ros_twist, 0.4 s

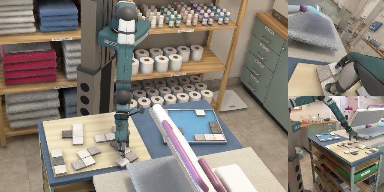R 391 -588 905, 19 4 -98, 22 -98 0, 37, tips 15 11 125, 15 82 125, 7 43 74. Base. Camera 908 -1768 2099, -30 77 -57, 90 42 10

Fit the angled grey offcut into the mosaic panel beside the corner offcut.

twist: {linear: {x: -0.018, y: 0.035, z: -0.009}, angular: {x: 0.02, y: -0.85, z: -0.87}}
gripper: {position: 0.037}
thumb: {thumb_x: 0.000, thumb_y: 0.000, thumb_z: 0.000}
index: {index_x: 0.000, index_y: 0.000, index_z: 0.000}
middle: {middle_x: 0.000, middle_y: 0.000, middle_z: 0.000}
cmd_vel: {linear: {x: 0.000, y: 0.000}, angular: {z: 0.000}}
